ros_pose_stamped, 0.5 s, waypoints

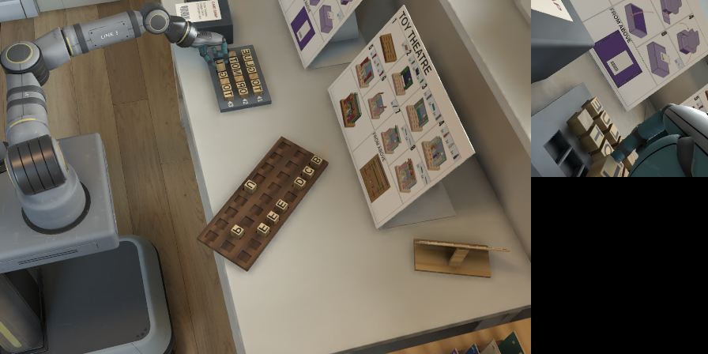R 502 317 47, 22 -21 -95, 97 1 22, 9, tips 14 24 104, 14 54 105, 6 38 53. Base. Camera 290 -796 1255, 16 52 -84, 97 -26 3
pose: {position: {x: 0.5020, y: 0.3172, z: 0.0466}, orientation: {x: 0.705, y: 0.693, z: 0.006, w: 0.153}}
gripper: {position: 0.0093}
thumb: {thumb_x: 0.0138, thumb_y: 0.0240, thumb_z: 0.1040}
index: {index_x: 0.0136, index_y: 0.0538, index_z: 0.1049}
middle: {middle_x: 0.0058, middle_y: 0.0380, middle_z: 0.0525}
base: {forward: 0.0000, left: 0.0000, turn_left: 0.000}

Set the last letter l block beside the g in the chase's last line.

pose: {position: {x: 0.5019, y: 0.3160, z: 0.0311}, orientation: {x: 0.712, y: 0.697, z: 0.020, w: 0.084}}
gripper: {position: 0.0000}
thumb: {thumb_x: 0.0148, thumb_y: 0.0336, thumb_z: 0.1012}
index: {index_x: 0.0147, index_y: 0.0450, index_z: 0.1023}
middle: {middle_x: 0.0058, middle_y: 0.0376, middle_z: 0.0529}
